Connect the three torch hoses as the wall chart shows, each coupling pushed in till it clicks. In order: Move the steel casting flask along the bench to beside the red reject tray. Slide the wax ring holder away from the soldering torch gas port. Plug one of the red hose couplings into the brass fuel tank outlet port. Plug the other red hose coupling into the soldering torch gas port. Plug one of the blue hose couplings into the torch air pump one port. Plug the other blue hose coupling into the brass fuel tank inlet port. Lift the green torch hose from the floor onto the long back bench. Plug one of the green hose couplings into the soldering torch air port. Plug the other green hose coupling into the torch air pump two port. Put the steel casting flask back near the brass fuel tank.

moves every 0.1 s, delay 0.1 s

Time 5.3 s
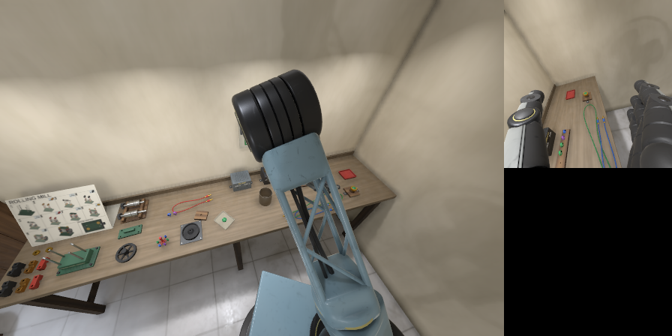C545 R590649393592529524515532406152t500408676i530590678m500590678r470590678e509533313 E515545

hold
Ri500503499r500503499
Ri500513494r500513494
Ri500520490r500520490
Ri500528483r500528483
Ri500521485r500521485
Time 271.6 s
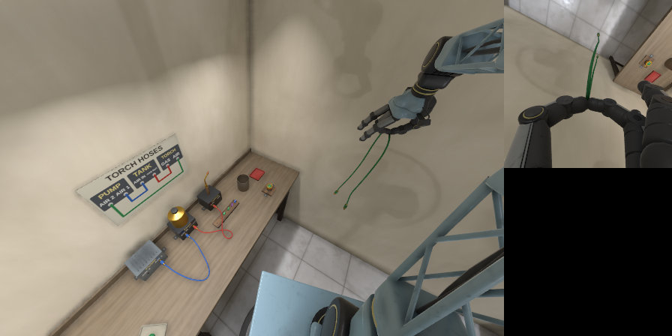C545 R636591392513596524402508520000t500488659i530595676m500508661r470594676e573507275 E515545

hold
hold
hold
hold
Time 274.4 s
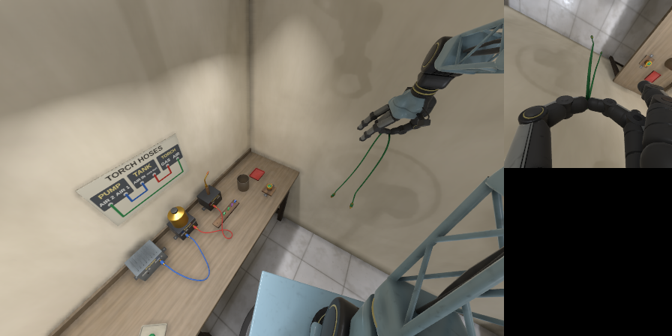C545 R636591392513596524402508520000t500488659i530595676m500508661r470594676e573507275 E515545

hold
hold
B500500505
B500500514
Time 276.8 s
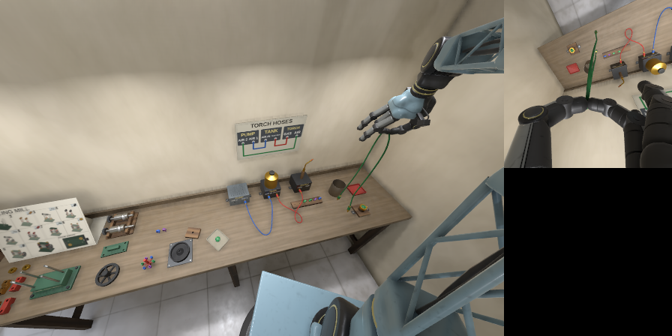C545 R636591392514596524402509520000t500488659i530595676m500508661r470594676e573507275 E515545

hold
hold
R500500500
hold
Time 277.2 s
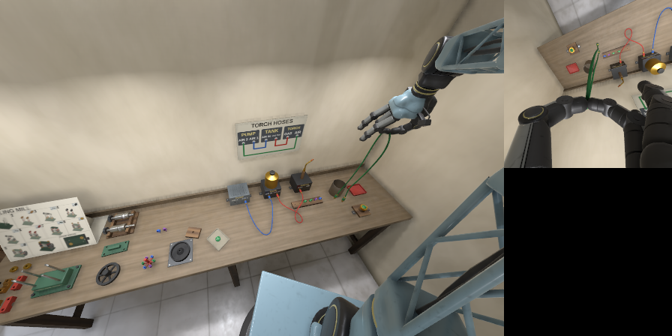C545 R636591392513596524402509520000t500488659i530595676m500508661r470594676e573507275 E515545

hold
hold
hold
hold
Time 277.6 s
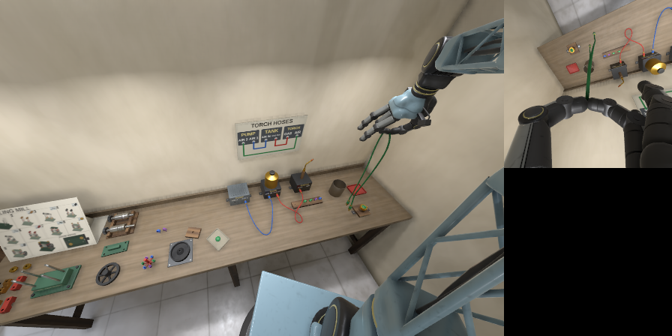C545 R636591392513596524402508520000t500488659i530595676m500508661r470594676e573507275 E515545

hold
hold
hold
hold
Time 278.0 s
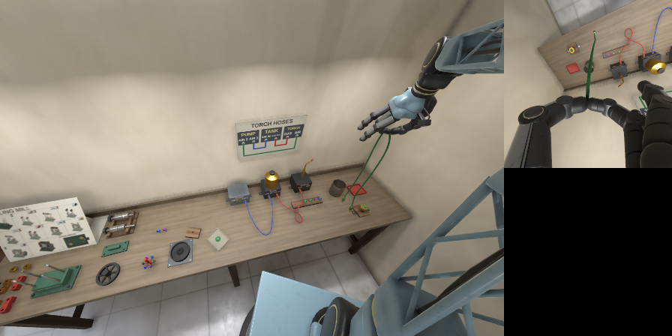C545 R636591392513596524402508520000t500488659i530595676m500508661r470594676e573507275 E515545

hold
hold
hold
hold
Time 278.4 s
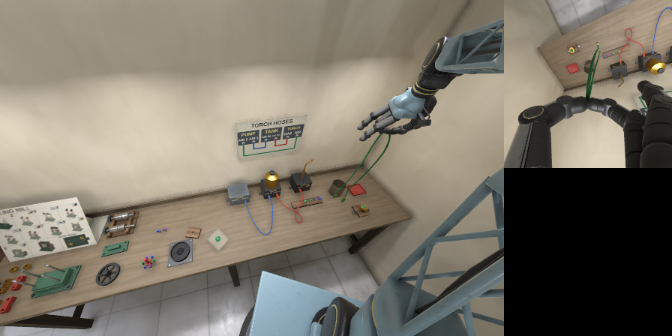C545 R636591392513596524402508520000t500488659i530595676m500508661r470594676e573507275 E515545

hold
hold
hold
hold
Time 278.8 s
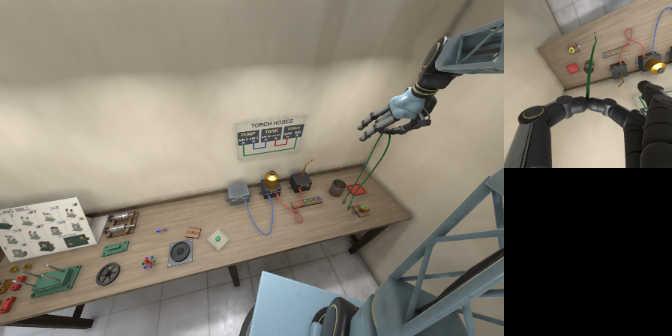C545 R636591392513596524402508520000t500488659i530595676m500508661r470594676e573507275 E515545

hold
hold
hold
hold
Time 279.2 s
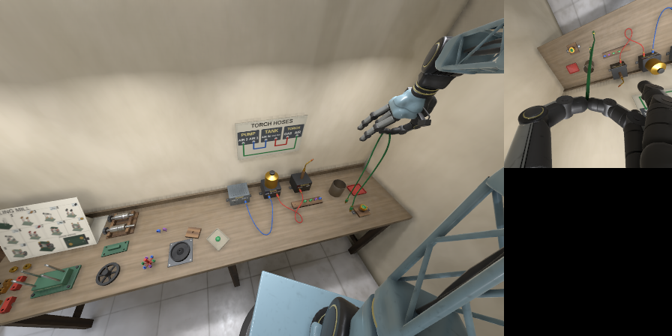C545 R636591392513596524402508520000t500488659i530595676m500508661r470594676e573507275 E515545

hold
hold
hold
hold
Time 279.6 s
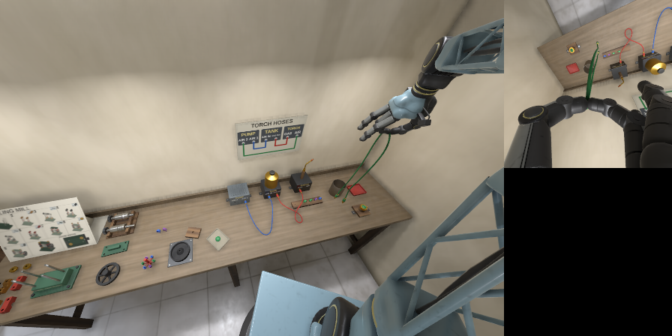C545 R636591392513596524402508520000t500488659i530595676m500508661r470594676e573507275 E515545

hold
hold
hold
hold
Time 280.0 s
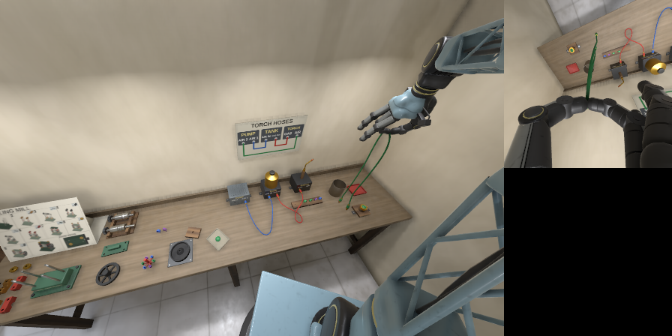C545 R636591392513596524402508520000t500488659i530595676m500508661r470594676e573507275 E515545

hold
hold
hold
hold
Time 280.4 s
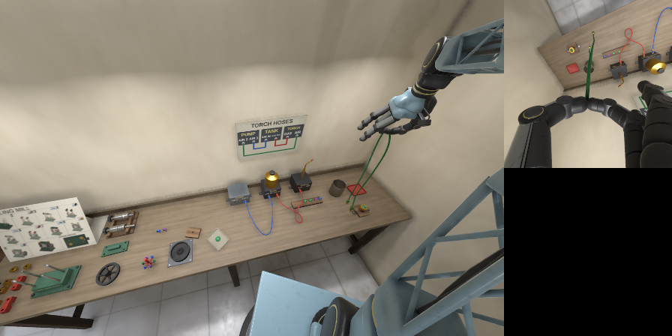C545 R636591392513596524402508520000t500488659i530595676m500508661r470594676e573507275 E515545

hold
hold
hold
hold
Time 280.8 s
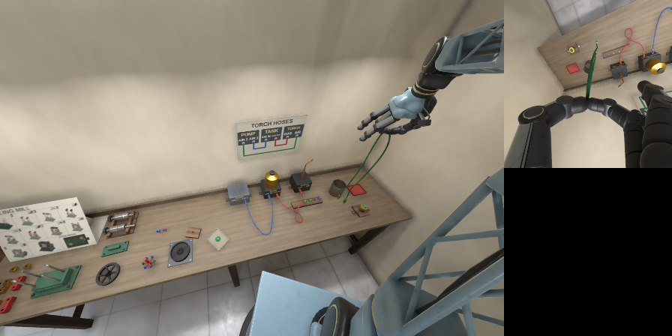C545 R636591392513596524402508520000t500488659i530595676m500508661r470594676e573507275 E515545

hold
hold
hold
hold
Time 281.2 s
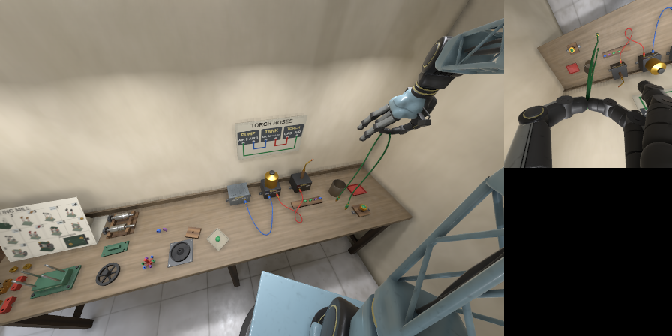C545 R636591392513596524402508520000t500488659i530595676m500508661r470594676e573507275 E515545

hold
hold
hold
hold
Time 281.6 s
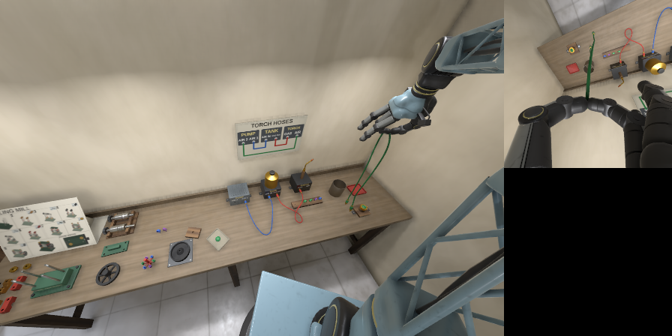C545 R636591392513596524402508520000t500488659i530595676m500508661r470594676e573507275 E515545

hold
hold
hold
hold
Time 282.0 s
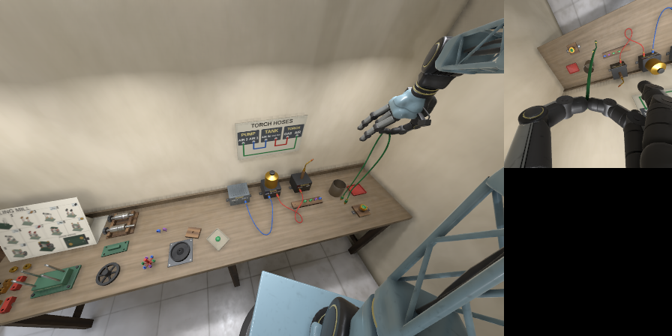C545 R636591392513596524402508520000t500488659i530595676m500508661r470594676e573507275 E515545

hold
hold
hold
hold
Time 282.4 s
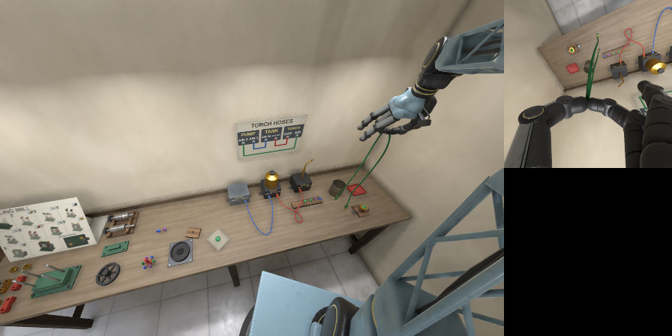C545 R636591392513596524402508520000t500488659i530595676m500508661r470594676e573507275 E515545

hold
hold
hold
hold
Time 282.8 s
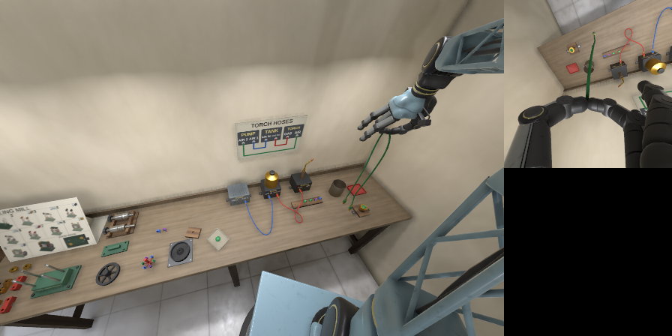C545 R636591392513596524402508520000t500488659i530595676m500508661r470594676e573507275 E515545

hold
hold
hold
hold
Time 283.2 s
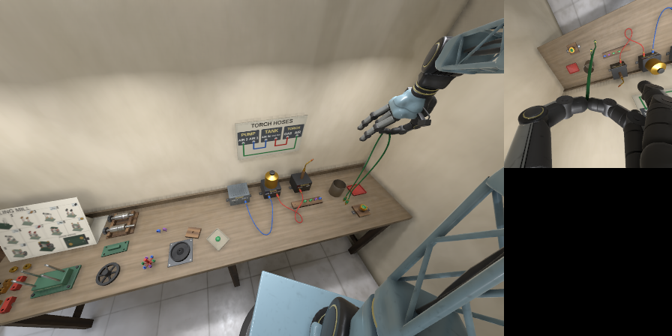C545 R636591392513596524402508520000t500488659i530595676m500508661r470594676e573507275 E515545

hold
hold
hold
hold
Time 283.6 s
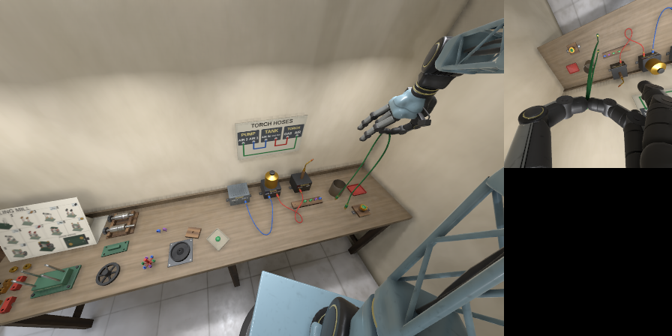C545 R636591392513596524402508520000t500488659i530595676m500508661r470594676e573507275 E515545

hold
hold
hold
hold
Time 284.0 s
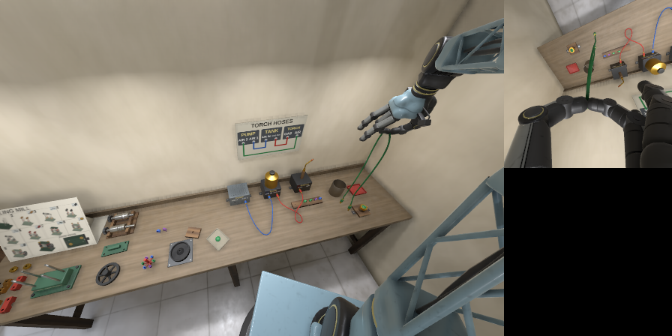C545 R636591392513596524402508520000t500488659i530595676m500508661r470594676e573507275 E515545

hold
hold
hold
hold
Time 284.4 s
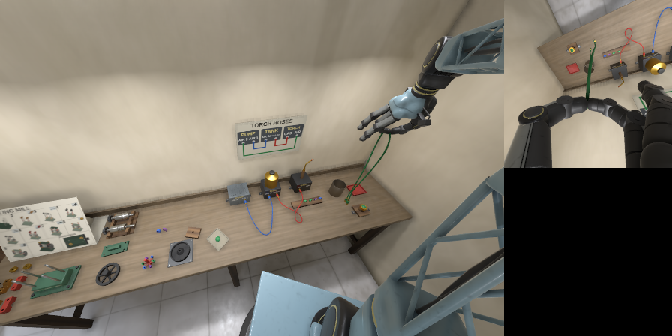C545 R636591392513596524402508520000t500488659i530595676m500508661r470594676e573507275 E515545

hold
hold
hold
hold
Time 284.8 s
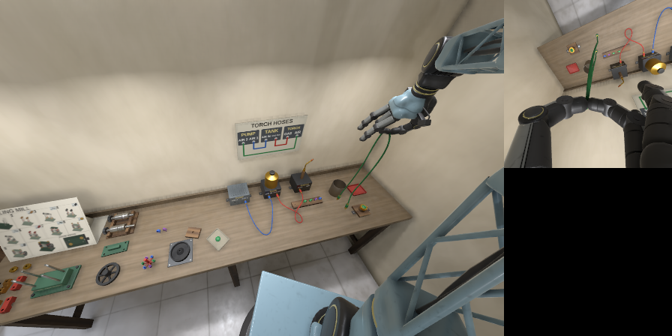C545 R636591392513596524402508520000t500488659i530595676m500508661r470594676e573507275 E515545

hold
hold
hold
hold
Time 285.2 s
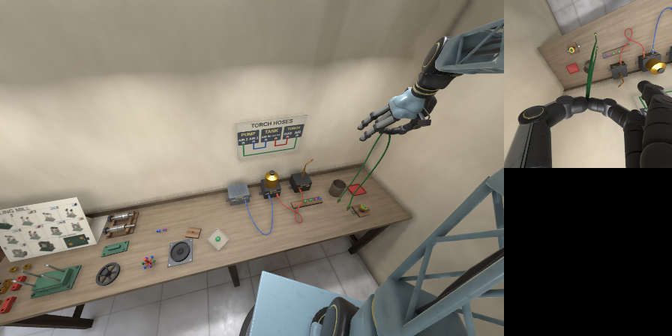C545 R636591392513596524402508520000t500488659i530595676m500508661r470594676e573507275 E515545

hold
hold
hold
hold
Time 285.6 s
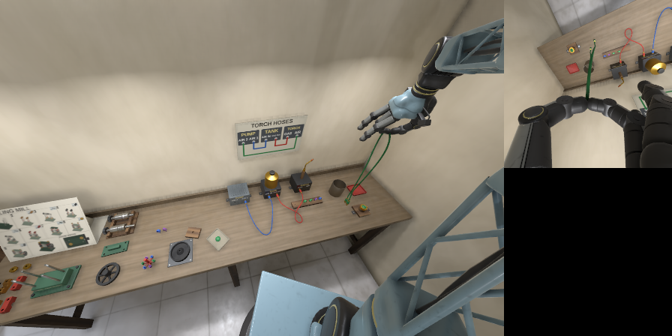C545 R636591392513596524402508520000t500488659i530595676m500508661r470594676e573507275 E515545

hold
hold
hold
hold
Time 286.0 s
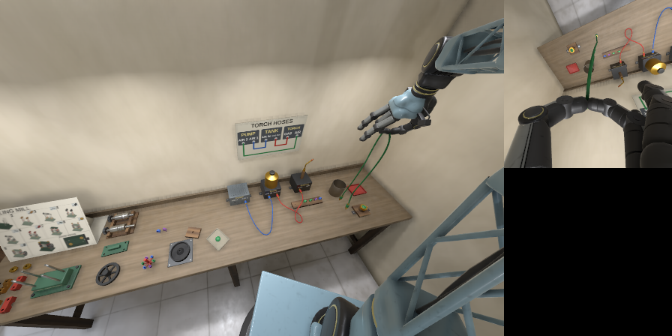C545 R636591392513596524402508520000t500488659i530595676m500508661r470594676e573507275 E515545

hold
hold
hold
hold
